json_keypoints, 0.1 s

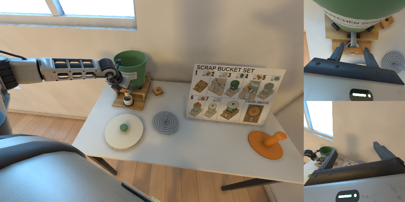R 390 -180 683, 81 58 -7, 55 -72 43, 110. L 482 378 129, 42 4 -91, 8 -100 -1, 59. Base. Head 26 49. Camera 111 34 580, 59 29 -75, 44 -90 0
{"right": {"points": [292.1, -249.5, 691.8, 354.0, -133.5, 655.4, 425.2, -226.8, 711.4]}, "left": {"points": [431.6, 372.6, 237.9, 485.7, 338.2, 129.0, 479.0, 417.0, 129.5]}, "base": [0.0, 0.0, 0.000], "head": [0.451, 0.850]}

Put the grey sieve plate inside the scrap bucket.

{"right": {"points": [291.9, -249.6, 691.8, 353.9, -133.6, 655.4, 425.0, -226.8, 711.5]}, "left": {"points": [422.8, 371.2, 256.1, 477.0, 336.8, 147.2, 470.3, 415.6, 147.8]}, "head": [0.449, 0.850]}
